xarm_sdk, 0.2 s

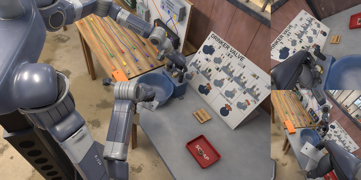R 365 -65 233, 0 0 -100, 71 71 0, 83, tips 15 -2 125, 24 96 126, 5 96 125, -10 43 56, -22 42 51. L 617 151 126, 0 0 -100, -90 44 0, 14, tips 17 -27 107, 18 -66 108, 7 -45 63, -11 -43 56, -22 -42 51. Base. Camera 215 -581 978, 15 61 -78, 97 -25 -1
right.set_servo_cartesian([364.5, -65.1, 233.0, 179.9, -0.2, 134.9])
right.set_gripper_position(733)
right.move_thumb(15.0, -2.0, 124.9)
right.move_index(24.3, 95.6, 125.7)
right.move_middle(5.5, 95.9, 125.4)
right.move_ring(-9.8, 43.4, 55.7)
right.move_little(-22.0, 41.9, 51.1)
left.set_servo_cartesian([616.7, 150.5, 125.9, 179.8, 0.1, -115.8])
left.set_gripper_position(120)
left.move_thumb(17.0, -27.0, 107.1)
left.move_index(17.9, -66.0, 108.5)
left.move_middle(6.7, -45.2, 62.5)
left.move_ring(-10.6, -42.9, 56.2)
left.move_little(-21.9, -41.8, 50.6)
base.move(0.0, 0.0, 0.0)

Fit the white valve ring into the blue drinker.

right.set_servo_cartesian([364.5, -65.3, 233.5, 179.9, -0.2, 134.9])
right.set_gripper_position(603)
right.move_thumb(16.7, 36.9, 123.0)
right.move_index(22.4, 74.6, 126.7)
right.move_middle(4.8, 77.7, 123.6)
right.move_ring(-9.9, 43.6, 55.4)
right.move_little(-21.3, 41.1, 51.0)
left.set_servo_cartesian([616.3, 151.5, 155.9, 179.7, 0.2, -115.8])
left.set_gripper_position(187)
left.move_thumb(16.0, -21.6, 107.0)
left.move_index(16.9, -72.0, 107.5)
left.move_middle(6.7, -43.7, 68.5)
left.move_ring(-10.1, -40.4, 59.7)
left.move_little(-21.9, -40.3, 54.1)
